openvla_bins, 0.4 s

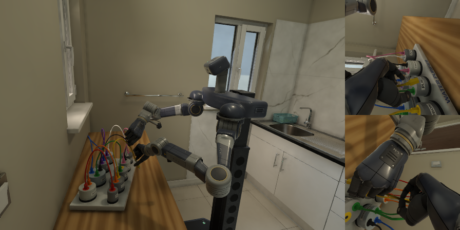R -235 155 1004, -68 73 7, 19 26 -95, 0, tips 17 39 108, 19 53 109, 7 45 63, -10 43 55, -22 42 51. L -196 252 1041, -67 70 24, 9 40 -91, 17, tips 15 -24 124, 15 -70 126, 7 -43 74, -10 -40 66, -21 -39 59. Base. Camera 1504, 6 -96 -26

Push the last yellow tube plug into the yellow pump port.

128 128 128 128 128 128 0 128 128 128 128 128 128 128 128 128 128 128 128 128 128 128 128 128 128 128 128 128 21 128 124 128 128 135 128 128 128 128 128 128 128 128 128 128 128 128 128
